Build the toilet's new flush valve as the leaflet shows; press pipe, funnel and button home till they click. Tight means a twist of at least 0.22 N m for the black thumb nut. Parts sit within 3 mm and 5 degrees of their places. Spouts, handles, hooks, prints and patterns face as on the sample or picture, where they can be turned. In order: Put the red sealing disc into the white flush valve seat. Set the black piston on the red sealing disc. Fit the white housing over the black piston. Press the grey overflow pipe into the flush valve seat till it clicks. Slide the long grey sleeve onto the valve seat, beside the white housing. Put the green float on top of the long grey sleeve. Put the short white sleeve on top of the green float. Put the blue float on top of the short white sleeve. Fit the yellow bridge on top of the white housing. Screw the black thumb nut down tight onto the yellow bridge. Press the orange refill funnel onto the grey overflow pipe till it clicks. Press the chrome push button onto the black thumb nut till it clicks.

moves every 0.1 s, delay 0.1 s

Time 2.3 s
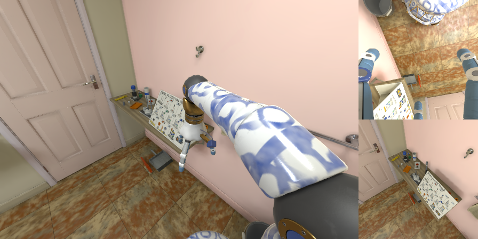C533 R510596341500600500400500498142t500418647i571541647m429541647e535537264

hold
R500498500
R500492500e500492500
R500485500e500484500
R500478500e500479500
R500473500e500479500
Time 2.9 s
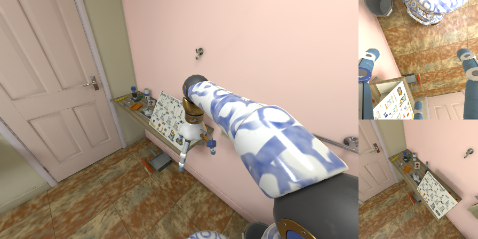C533 R510596341500600500400500498142t500418647i571541647m429541647e535538264

R500473500e500479500
R501479500e500479500
R500480500e500479500
R500479500e500479500
R500479500e500479500
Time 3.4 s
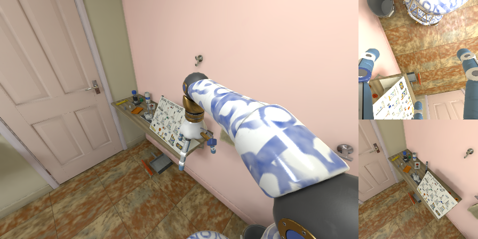C533 R510594341500600500400500498142t500418647i571541647m429541647e535538264

R500480500e500479500
R500480500e500479500
R500480500e500479500
R500482500e500479500
R500487500e500481500
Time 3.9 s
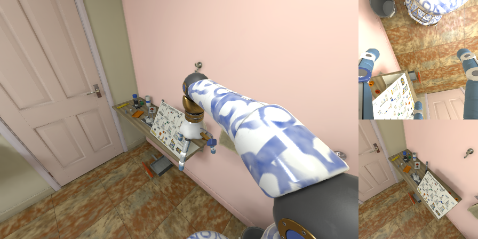C533 R510595341500600500400500498142t500418647i571541647m429541647e535538264

hold
hold
hold
hold
hold
B501501499
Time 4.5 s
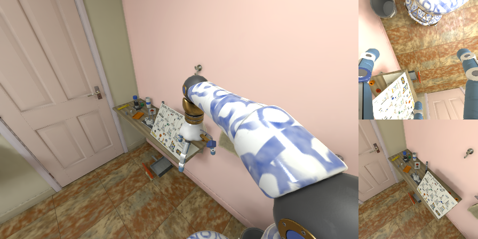C533 R510596341500600500400500498142t500418647i571541647m429541647e535537264

B502504498
B504508496
B506513494
B508517492
B510521490
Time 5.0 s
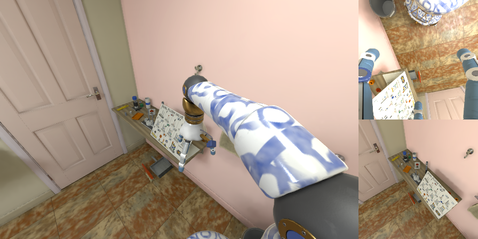C533 R510596341500600500400500498142t500418647i571541647m429541647e535537263

B513525488
B515529486
B517533484
B518537482
B520540481
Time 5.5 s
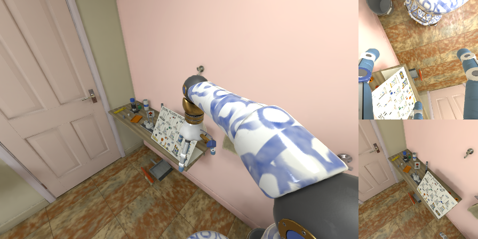C533 R510596341500600500400500498142t500418647i571541647m429541647e536537263

B522544479
B524547477
B526550476
B527553475
B529555473
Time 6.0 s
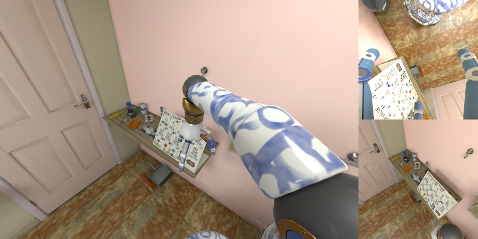C533 R510596341500600500400500498142t500418647i571541647m429541647e537537263

B530558471
B531560471
B532562470
B533564469
B534566468
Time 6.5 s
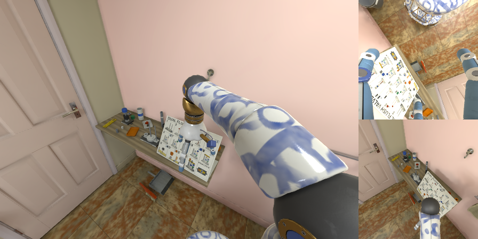C533 R510596341500600500400500498142t500418647i571541647m429541647e538537262

B535567468
B536567467
B536568466
B536569466
B536570466
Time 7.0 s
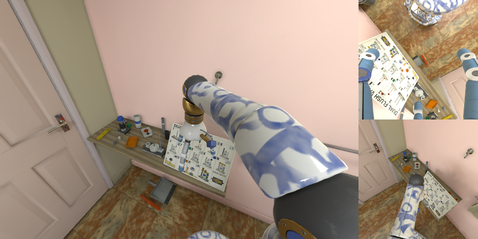C533 R510596341500600500400500498142t500418647i571541647m429541647e538537262

B536570466
B536569467
B536568467
B536568467
B535567467
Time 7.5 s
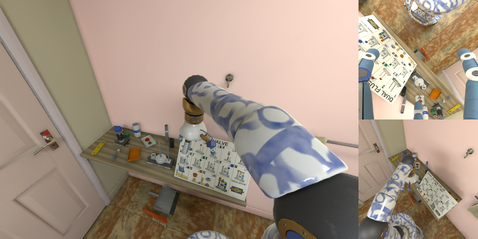C533 R510596341500600500400500498142t500418647i571541647m429541647e538537262

B534566468
B533564469
B532562470
B531560471
B530558472
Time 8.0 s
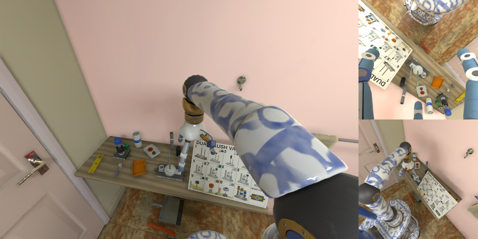C533 R510596341500600500400500498142t500418647i571541647m429541647e538537262

B529556473
B527553474
B526550475
B524547477
B522544479
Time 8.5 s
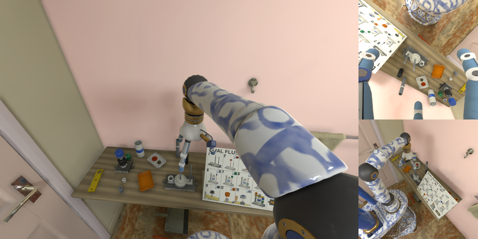C533 R510596341500600500400500498142t500418647i571541647m429541647e537537263

B520540481
B519537482
B517533484
B515530486
B513526488
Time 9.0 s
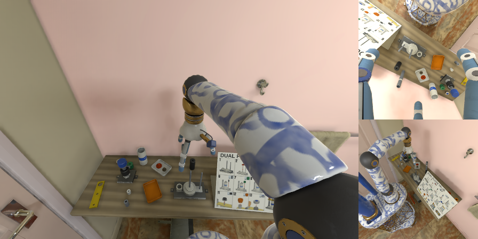C533 R510596341500600500400500498142t500418647i571541647m429541647e536537263

B511521490
B509517491
B506513493
B504509496
B502505498
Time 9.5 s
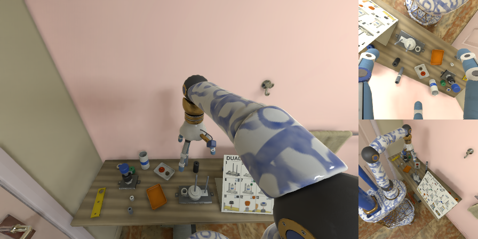C533 R510596341500600500400500498142t500418647i571541647m429541647e535537263

hold
hold
R502500500
R509500503t500506500i495497500m505497500
R518500506t500512500i490494500m510494500
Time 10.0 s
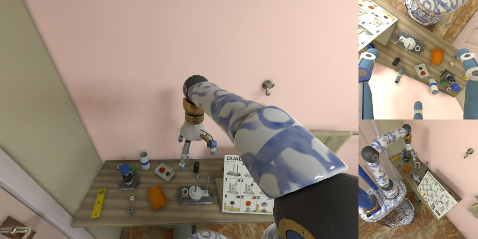C533 R511596341500600500400500498142t500418647i571541647m429541647e535537264

R531500511t500511500i490494500m510494500
R542501514500501500500t500509499i491495499m509495499
R549502517500504500500t500506500i491495500m509495500
R551503517500508499500t500505500i490495500m510495500
R551504518500512499500t500506500i496498500m504498500
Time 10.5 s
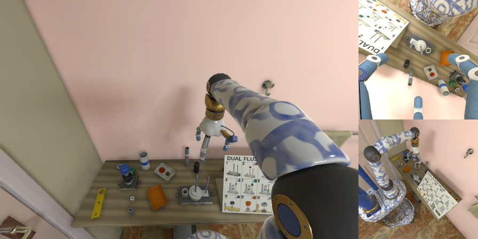C533 R530597348499600500400499501112t500434647i555532647m445532647e536537267

R551505518500515499500t500507500i496498500m504498500
R552506518500517499500t500501500i496498500m504498500
R552506518501518499500t500510501i480488499m520488499
R551506517501518499500t500501500i499499500m500499500
R551506516500517499500t500506500i496498500m504497500
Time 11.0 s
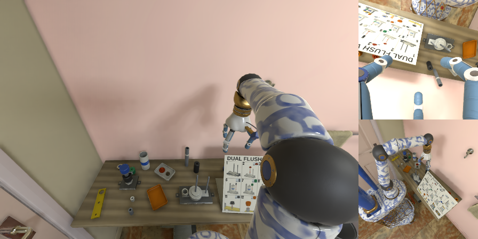C533 R557600358500600500405500530085t500444647i541524647m459524647e539538277

R552507516500516500500t500499499i509505500m491505500
R552507516501515500500
R552506516501510499500
R551506516500505499500t500499500
R551507517
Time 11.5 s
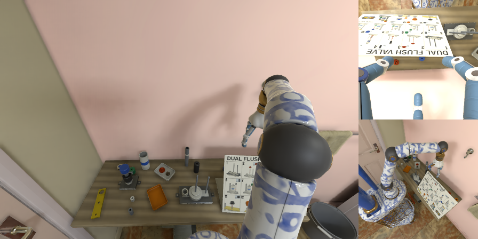C533 R584603366499600500414500552096t500444646i548528647m451528647e546543293

R551507517
R546505516
R539505514
R529504511
R519502507
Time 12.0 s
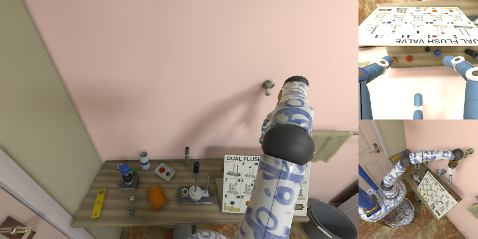C533 R608606375499600499415500552097t500443647i549528647m451528647e560556309

R509500503
R503500501
hold
hold
hold
B500492500
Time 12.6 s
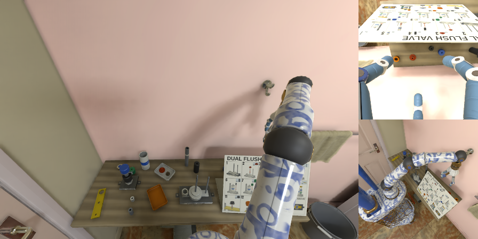C533 R612606376500600500415500552097t500443647i549528647m451528647e565560312

B500480500
B501468500
B501465500
B500471500
B500484500
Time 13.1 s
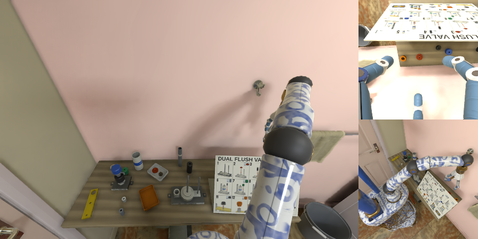C533 R611606376500600500415500552097t500443647i549528647m451528647e562560312

hold
hold
hold
hold
R500500500
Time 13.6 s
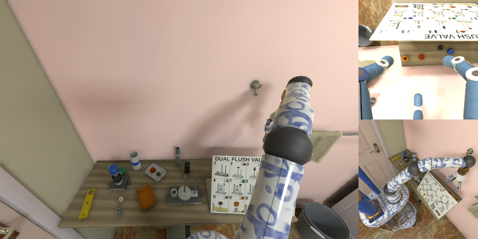C533 R612606376500600500415500552097t500443647i549528647m451528647e564560312

hold
hold
R501495503t500502500i499500500m501500500
R501492508t500508500i495497500m505497500
R502501515500502500500t500512500i490494500m510494500
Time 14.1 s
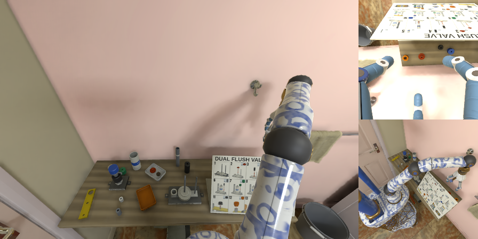C533 R612605377500600500415500552096t500444647i549528647m451528647e565561313

R503515520500505500500i490494500m510494500
R503531520500509500500t500510500i490494500m510494500
R503543517500512500500t500511500i490494500m511494500
R503548513501514500500t500512500i489494500m511494500
R504550511501515500500t500512500i489494500m511494500
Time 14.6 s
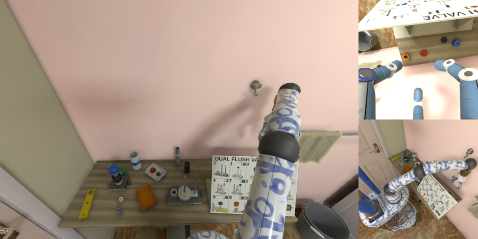C533 R613618386500600499423500564061t500462647i534520647m466519647e568569320

R503550510501516499500t500508498i489494497m511494497
R503551510500517499500t500501500i498499500m502499500
R503550509500517500500t500503500i496497499m504498499
R502550509501517500500t500514495i484491493m516491493
R499550510501517499500t500501500i500500501m500500501
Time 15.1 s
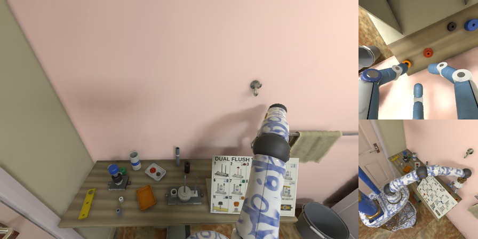C533 R615645391499600499446500584038t500472646i523513646m477514646e568576325

R496549511500516499500
R490548512500515500500t500493503
R485545512501514500500i504502501m496502501
R482539511501512499500
R485534508501510499500
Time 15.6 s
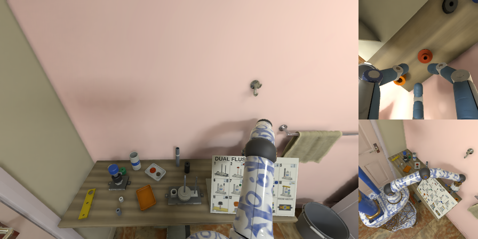C533 R610670397500600500471500596040t500472647i524514647m476514647e567586332

R490526504500507500500
R495517501500504500500
R499508501501502500500
hold
R500500500
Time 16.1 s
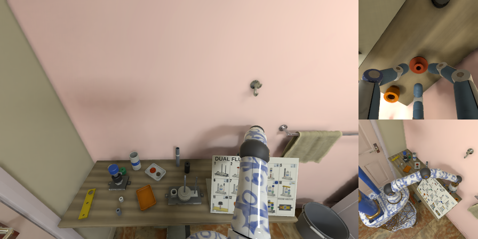C533 R606681399500600500480500598040t500472647i524514647m476514647e565591335

hold
Rt500503500i497498500m503498500
R501501500t500502499i497498499m503498499
R501503501t500506498i492495497m508495497
R500505501t500501500i499499500m501499500
R500506500t500504499i495497498m506497498
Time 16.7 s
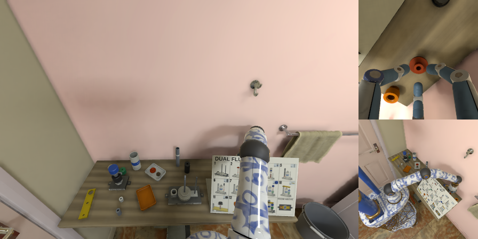C533 R607681399500600500480500598033t500475646i521512646m479512646e565591335

R500506499t500499501i502501501m498501501
R500506500t500502499i497499499m503499499
R500505500t500498501i503502502m497502502
R500505500t500501500i499500500m501499500
R500505500t500499501i502501501m498501501
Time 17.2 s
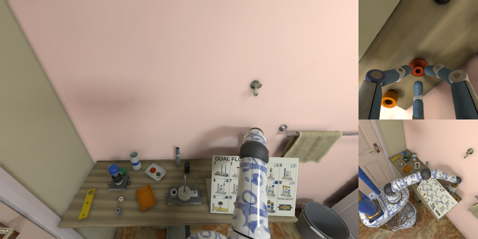C533 R606684399500600500480500598028t500477645i519511645m482511645e565593335

R500506500
R500506500e498505503
R500506499
R500505500
R500505500
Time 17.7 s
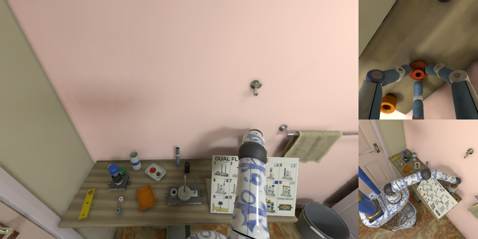C533 R606687399500600500480500598031t500476646i520512646m480511646e565594336

R500506500
R500500500
Rm499501501
hold
hold
